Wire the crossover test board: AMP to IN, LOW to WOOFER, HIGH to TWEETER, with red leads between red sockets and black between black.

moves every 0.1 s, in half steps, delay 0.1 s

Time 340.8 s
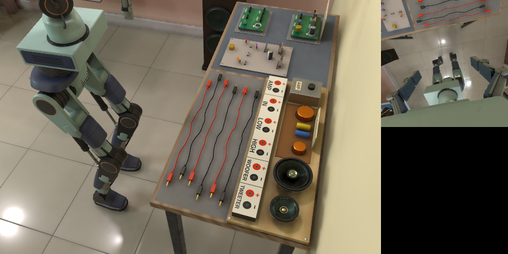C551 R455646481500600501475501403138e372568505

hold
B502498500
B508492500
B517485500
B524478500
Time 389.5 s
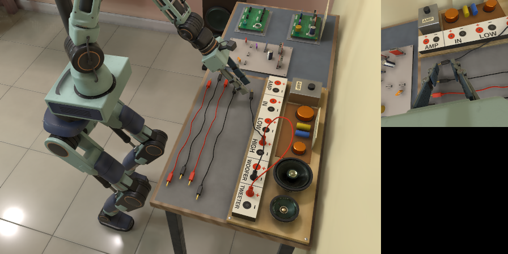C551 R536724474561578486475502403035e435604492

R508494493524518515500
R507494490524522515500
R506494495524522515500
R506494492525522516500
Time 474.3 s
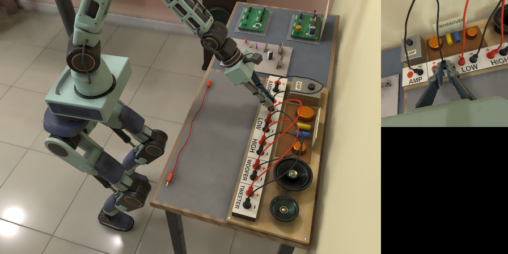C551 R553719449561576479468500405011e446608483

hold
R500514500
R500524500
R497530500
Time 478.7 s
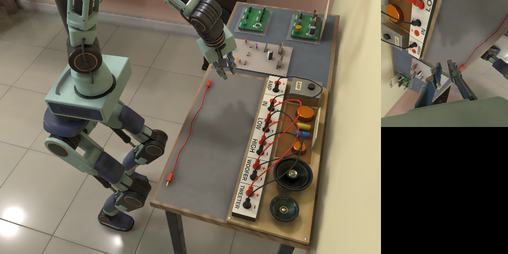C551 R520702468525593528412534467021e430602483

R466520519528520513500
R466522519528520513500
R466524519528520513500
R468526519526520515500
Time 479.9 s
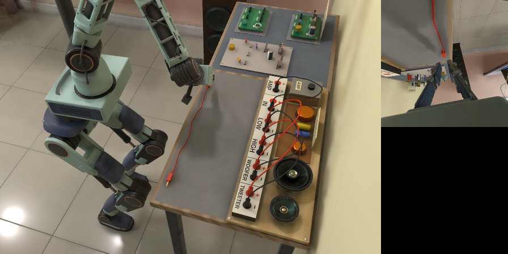C551 R504722481523569569404506526021e446608477

R503520510512510507500
hold
hold
hold
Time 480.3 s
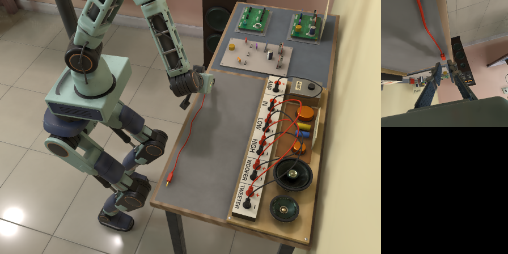C551 R505725483525564573405500532021e453612475

hold
R500510503
R500520507500498500500
R501524508
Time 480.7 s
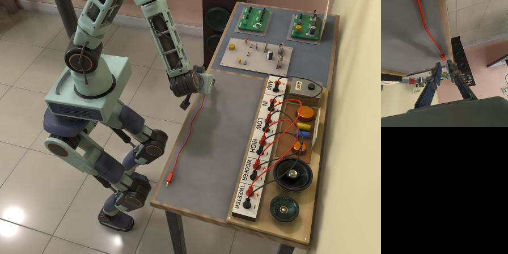C551 R505727483524564573405500532021e453613475

R503524510
R503522510
R502518507
R500510503
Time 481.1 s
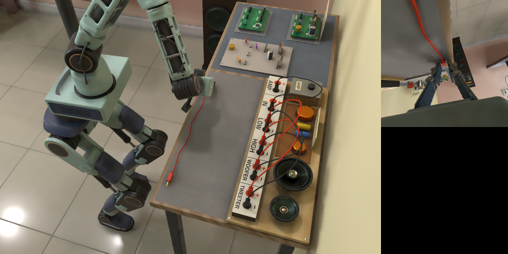C551 R505732485524564573405500531021e457615475

hold
hold
R500506500500500500480
hold
hold
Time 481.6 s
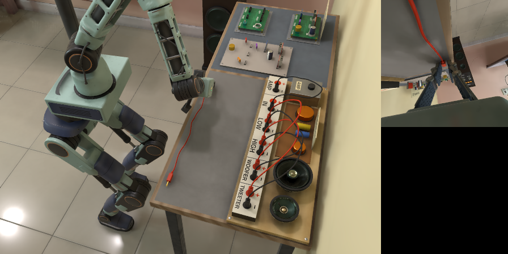C551 R505732485524563573405500531017e458616474

hold
hold
hold
R504498498
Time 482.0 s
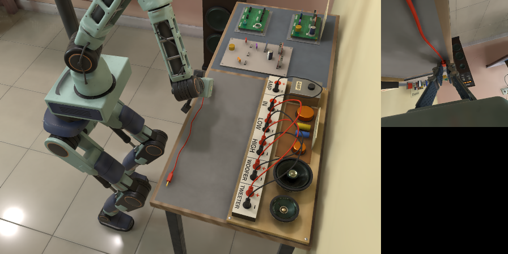C551 R505732485524563574405500531011e458616474

R504490498
R502474501494498498500e476482515
R502460501489494494500e460472523
R503450502483488492500
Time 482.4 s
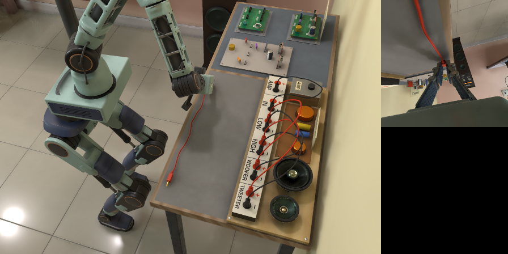C551 R506728485524566572405502530011e456614476

R504448501478482489500
R512450501474478488500
R520456500474478488500
R532464497474480488500
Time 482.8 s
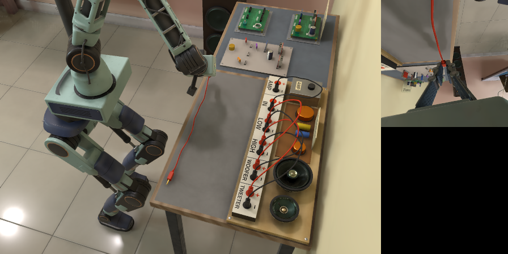C551 R507717486520575562402514515011e442606480

R539472494475480486500
R542478497474480485500
R545482496474480485500
R547486498472480487500
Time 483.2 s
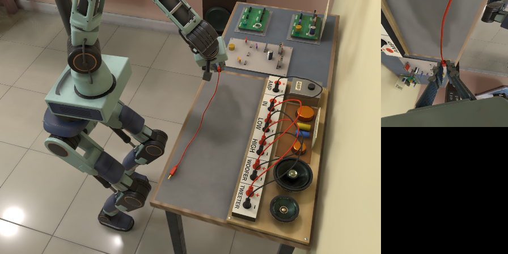C551 R516712485520585550403525496011e437604483

R548490496472478487500
R545494496474478485500
R545494496474480485500
R545496496472480487500
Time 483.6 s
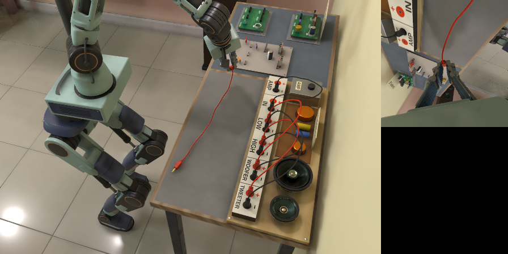C551 R526710484522591535409532475011e438605486

R545496496472480487500
R544498498475480486500
R542498497475480486500
R545498496474480485500
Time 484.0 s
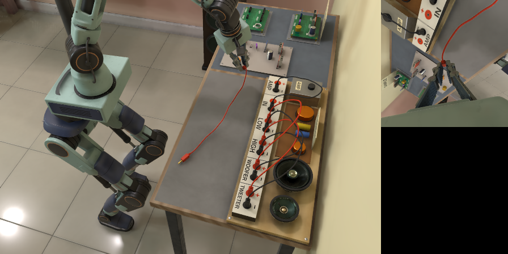C551 R536709484527594520417533454011e440606490

R544498495472480487500
R542498497472478487500
R542500497474478485500
R544498495474480485500
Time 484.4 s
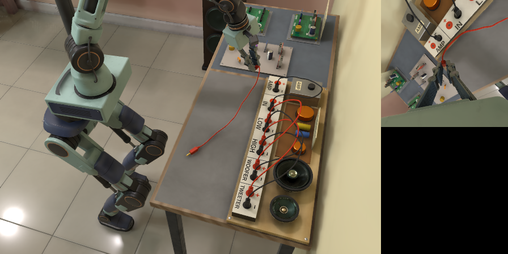C551 R545709483534594506430529435011e442607494

R542500494472480487500
R542500494472480487500
R540500493474480485500
R542502491474478485500e512512527
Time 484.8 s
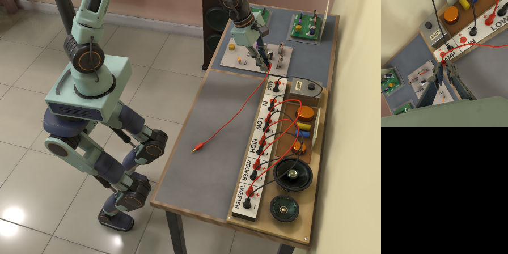C551 R555708481544590493444521420011e445609498

R540506490472478487500e514514525
R533514492472480487500e512514524
R522524497474480485500
R510528500477482488500
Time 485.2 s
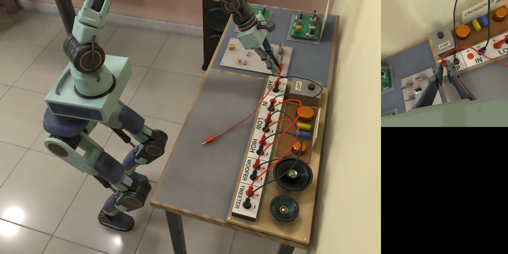C551 R563711480555582483459509409011e448612503

R502522501482486491500
R499514502489492494500
hold
R498502499
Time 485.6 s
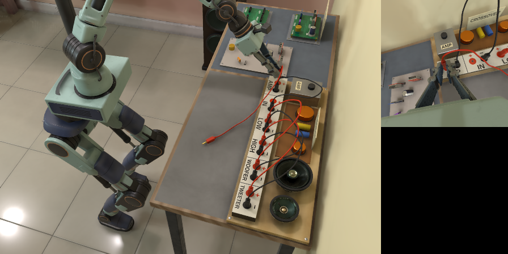C551 R563715480562576479468500405011e448614508

hold
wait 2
R497504500
R497508500
R497510500
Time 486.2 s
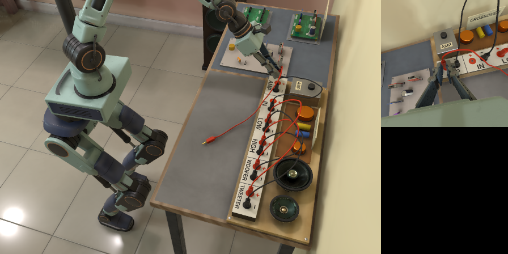C551 R563715480561576479468500405011e448614508

R500512500
R500514500
R500516500
hold
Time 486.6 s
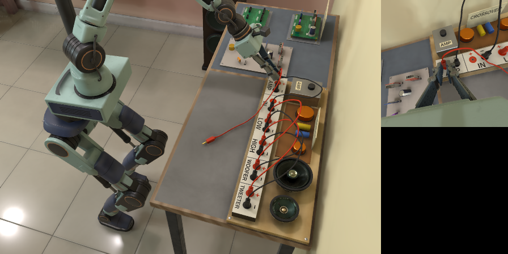C551 R563718480561576479467500405011e449615508

hold
R499514502500498503500
R499522502
R497530500500500503500
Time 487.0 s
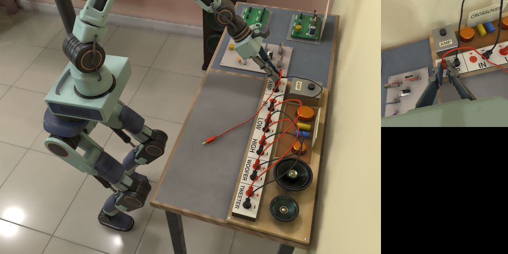C551 R563719480562576479468500405011e450615508

R494532501
R493538502
R490544503
R490544503
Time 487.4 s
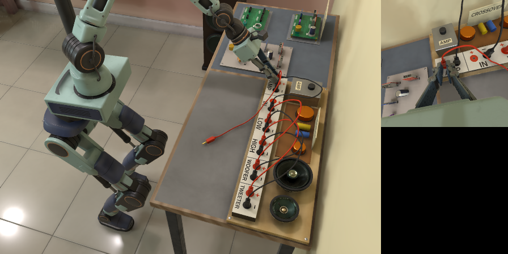C551 R563721480564574479468501405011e451616509

R490538503
R493526502
R497514500
R500504500
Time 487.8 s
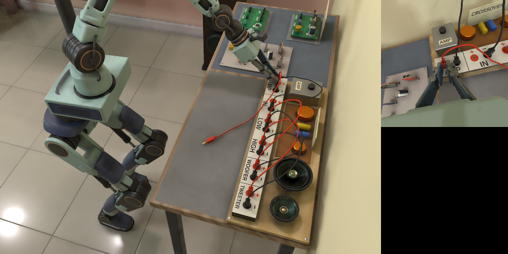C551 R563722480564574479468501405011e451616509

R500498500
hold
hold
R497498500500500500510
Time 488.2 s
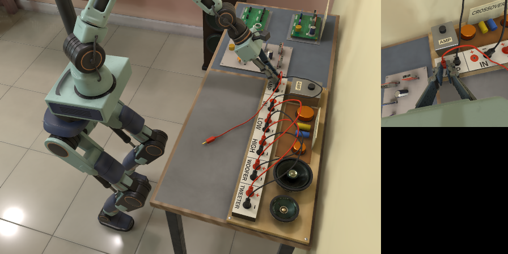C551 R563722480561576479468500405011e451616508

R497498500500500500509
hold
hold
hold
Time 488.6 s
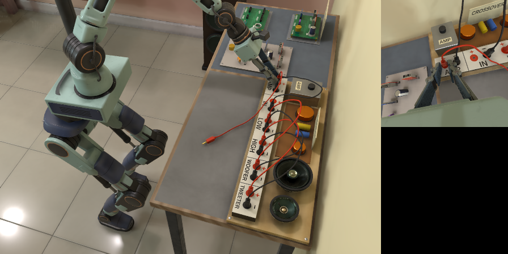C551 R563721480561576479468500405021e451616508

R497496500
R493494502
R485488506
R477482508499500502500
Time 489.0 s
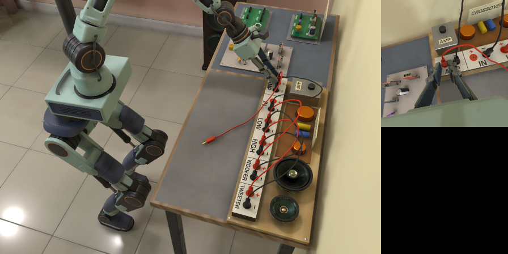C551 R561720480561576479468500405021e450615508

R470474507498496509500
R464466505498494516500
R457462490498490526500
R454460478498488533500
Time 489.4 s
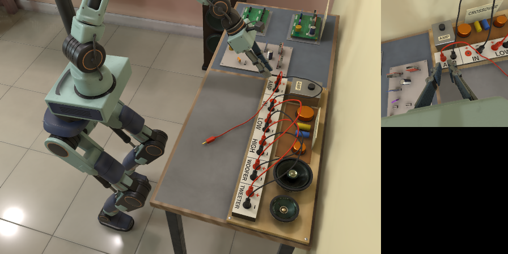C551 R554714481555581481472496404021e443611507

R455460464496486535500
R456464459496486535500
R456468455497486538500
R458472453497486538500
